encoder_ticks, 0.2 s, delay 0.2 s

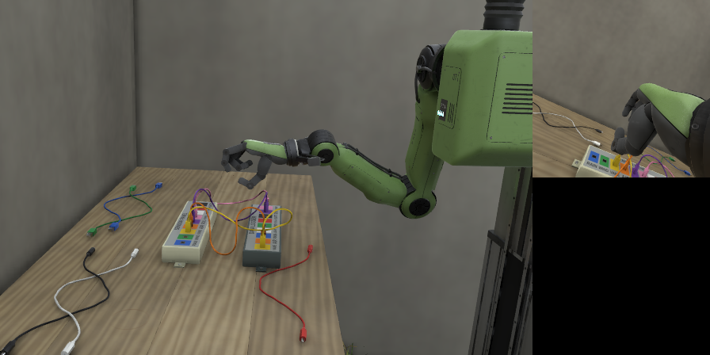R joints -6 18 130 -47 27, 527 -213 208, 66 7 -74, 74 -14 65, 14, tips 17 27 107, 17 67 108, 6 44 75, -10 40 66. Torso joints 776. Base. Camera 550 968 543, -8 -96 -27, -100 7 4
1984,2252,3530,1519,2352,14,17,27,107,17,67,108,6,44,75,-10,40,66,776,0,0,2048

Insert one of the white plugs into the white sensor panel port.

1981,2253,3533,1519,2353,14,17,26,106,17,68,108,6,43,75,-10,40,66,776,83,4,2112
